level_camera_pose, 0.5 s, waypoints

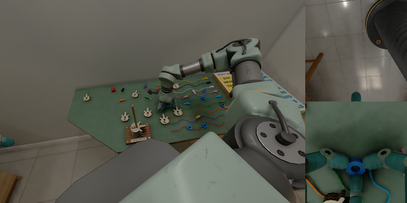R 73 599 451, 0 100 0, 65 0 76, 21, tips 0 -19 132, 16 9 132, -16 9 132. L -381 259 54, 0 100 0, 83 0 56, 142, tips 0 82 147, 71 -41 147, -71 -41 147. Base. Head -34 50. Camera 599, 0 77 64, 100 0 0
R518650363500600500565500576021t500500500i500500500m500500500 L405565264500600500583500556142t500500500i500500500m500500500 B500500500 E500500

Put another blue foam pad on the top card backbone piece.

R518648362500600500565500576017t500501499i498499499m502499499
